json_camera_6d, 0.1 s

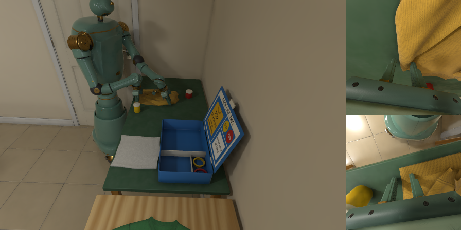R -292 -114 1504, -7 77 63, 3 -63 78, 30. L -26 -109 1510, 36 72 59, 3 -64 77, 33. Base. Camera 1597, 5 -80 -59
{"right": {"position": [-0.292, -0.114, 1.504], "rotation": [-0.997, -0.077, -0.024, 0.030, -0.630, 0.776], "gripper": 0.030}, "left": {"position": [-0.026, -0.109, 1.510], "rotation": [-0.931, 0.263, 0.252, 0.029, -0.637, 0.771], "gripper": 0.033}, "base": [0.000, 0.000, 0.000]}

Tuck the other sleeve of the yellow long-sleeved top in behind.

{"right": {"position": [-0.293, -0.110, 1.507], "rotation": [-0.997, -0.075, -0.022, 0.030, -0.629, 0.777], "gripper": 0.030}, "left": {"position": [-0.026, -0.105, 1.513], "rotation": [-0.931, 0.264, 0.252, 0.029, -0.635, 0.772], "gripper": 0.033}, "base": [0.000, 0.000, -0.001]}
